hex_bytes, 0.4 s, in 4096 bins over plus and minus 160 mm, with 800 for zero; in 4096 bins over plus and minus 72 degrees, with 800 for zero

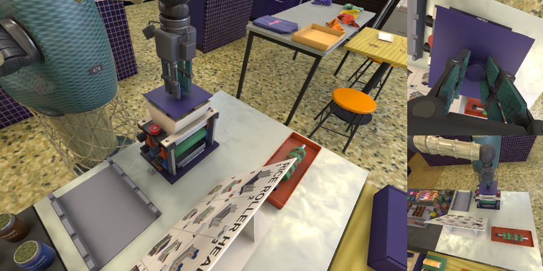R -53 309 466, 0 100 0, 68 0 73, 27. Base. Camera 1432, 4 73 68, 100 -5 0

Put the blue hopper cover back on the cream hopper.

8057FE8AB800800800FFF800800800
